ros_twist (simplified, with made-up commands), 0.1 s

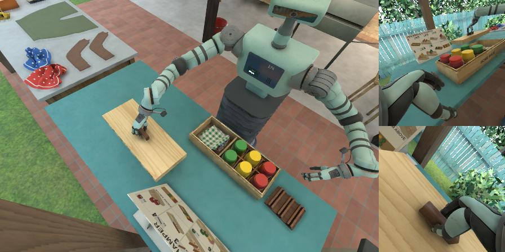R 697 -249 890, 0 0 -100, 100 -2 0, 14, tips 13 25 104, 17 51 105, 3 51 105. L 279 455 868, -6 -51 -86, -97 24 -8, 52, tips 12 -7 105, 18 -72 105, 4 -72 105. Base. Camera 906 194 1646, -44 -33 -83, -68 73 7

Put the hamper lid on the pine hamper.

right_twist: {linear: {x: -0.007, y: -0.001, z: 0.030}, angular: {x: 0.00, y: 0.00, z: 0.00}}
right_gripper: {position: 0.000}
right_thumb: {thumb_x: 0.000, thumb_y: 0.000, thumb_z: 0.000}
right_index: {index_x: 0.000, index_y: 0.000, index_z: 0.000}
right_middle: {middle_x: 0.000, middle_y: 0.000, middle_z: 0.000}
left_twist: {linear: {x: 0.000, y: 0.000, z: 0.000}, angular: {x: 0.00, y: 0.00, z: 0.00}}
left_gripper: {position: 0.052}
left_thumb: {thumb_x: 0.000, thumb_y: 0.000, thumb_z: 0.000}
left_index: {index_x: 0.000, index_y: 0.000, index_z: 0.000}
left_middle: {middle_x: 0.000, middle_y: 0.000, middle_z: 0.000}
cmd_vel: {linear: {x: 0.000, y: 0.000}, angular: {z: 0.00}}
